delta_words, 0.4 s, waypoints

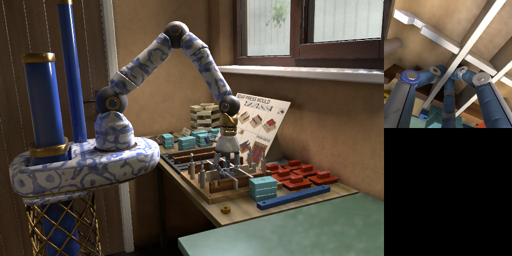R 108 430 1148, -6 100 -2, 92 7 38, 4, tips 0 -12 146, 5 7 145, -6 6 144. Base. Camera 468, -1 21 98, 100 4 0

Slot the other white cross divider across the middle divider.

R up 2 tipaway 0 open 6t500497500i503502500m497502500 B500500500
